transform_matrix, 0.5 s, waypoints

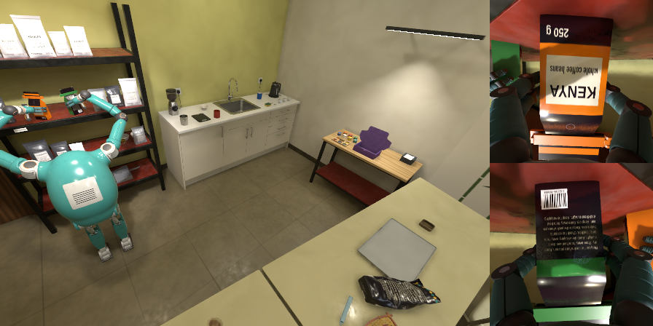R 631 -109 466, 73 46 -51, -53 85 0, 77, tips 0 -49 145, 12 45 147, -12 45 147. L 621 118 464, 80 -50 -33, 53 85 0, 78, tips 0 50 145, 12 -45 147, -12 -45 146. Base. Camera -1620 -195 1227, 62 -53 -59, -60 -79 8
right matrix: -0.431 -0.531 0.730 0.631 -0.267 0.848 0.458 -0.109 -0.862 0.002 -0.507 0.466; gripper: 0.077; thumb: 0.000 -0.049 0.145; index: 0.012 0.045 0.147; middle: -0.012 0.045 0.147
left matrix: -0.284 0.534 0.796 0.621 0.175 0.845 -0.505 0.118 -0.943 -0.004 -0.334 0.464; gripper: 0.078; thumb: 0.000 0.050 0.145; index: 0.012 -0.045 0.147; middle: -0.012 -0.045 0.146
base: 0.000 0.000 0.000

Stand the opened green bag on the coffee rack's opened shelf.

right matrix: -0.438 -0.531 0.725 0.631 -0.272 0.848 0.456 -0.110 -0.857 0.002 -0.516 0.461; gripper: 0.101; thumb: 0.000 -0.063 0.145; index: 0.012 0.060 0.147; middle: -0.012 0.060 0.147
left matrix: -0.294 0.532 0.794 0.622 0.179 0.847 -0.501 0.118 -0.939 -0.005 -0.344 0.459; gripper: 0.101; thumb: 0.000 0.064 0.145; index: 0.012 -0.061 0.147; middle: -0.012 -0.061 0.147
